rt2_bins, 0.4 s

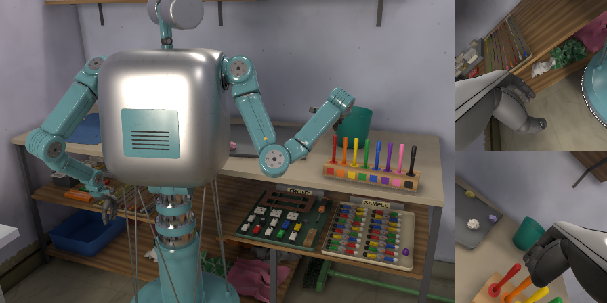R 225 -556 940, 34 2 -94, 92 -21 33, 0, tips 21 44 80, 17 48 125, 6 44 75. L 111 323 564, -26 0 -97, -97 0 26, 46, tips 15 -16 124, 21 -77 125, 4 -77 125. Base. Camera -1258 -467 1456, 91 19 -38, 19 -98 -4

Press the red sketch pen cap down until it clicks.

0 127 129 116 128 128 128 255 128 128 128 128 128 128 128 128 128 128 128 128 128 128 128 132 128 128 128 128 128 128 128 128 128 128 128 128
